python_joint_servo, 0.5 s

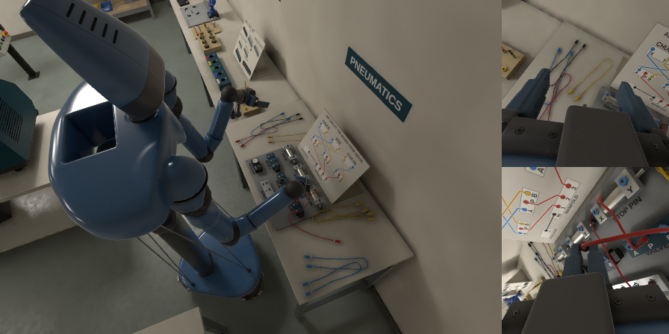R joints -8 3 108 21 -77 47, 549 -76 984, 48 41 -77, -44 -65 -62, 12. L joints 20 5 140 0 -95 0, 504 371 1178, 72 26 -64, 34 -94 0, 94. Torso joints 776. Base. Camera 175 -661 2134, 12 56 -82, 93 -34 -10
right.servo_j([-0.133, 0.045, 1.885, 0.360, -1.341, 0.818])
right.gripper.move(0.012)
left.servo_j([0.351, 0.085, 2.446, -0.001, -1.656, -0.001])
left.gripper.move(0.094)
torso.move(0.776)
base.move(0.000, 0.000, 0.000)

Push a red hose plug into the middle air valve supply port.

right.servo_j([-0.338, 0.049, 1.892, 0.191, -1.343, 0.474])
right.gripper.move(0.000)
